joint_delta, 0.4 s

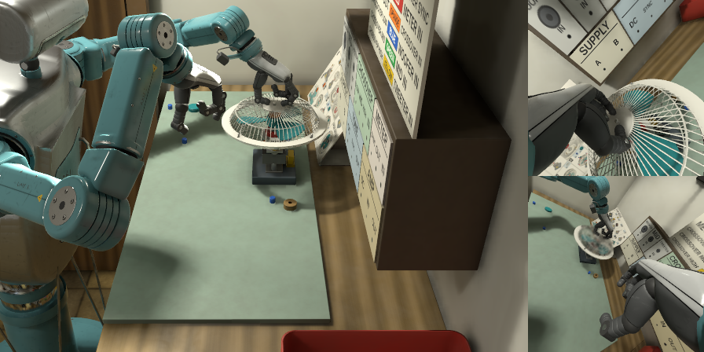R joints 113 44 -49 107 98 -98 23, 468 -164 1145, 0 0 -100, 71 71 0, 40, tips 15 9 115, 15 84 117, 6 44 74. L joints 99 46 -65 101 66 -80 40, 614 206 996, 5 -3 -100, -98 20 -5, 14, tips 17 -26 106, 17 -67 108, 6 -43 71. Torso joints 191. Base. Camera 573 -1144 1671, 1 84 -54, 100 -1 1

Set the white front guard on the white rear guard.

R500500500500500500501499t500500500m500500500 L526510521495535472473501t500502501i500499500m500500503 B500500500
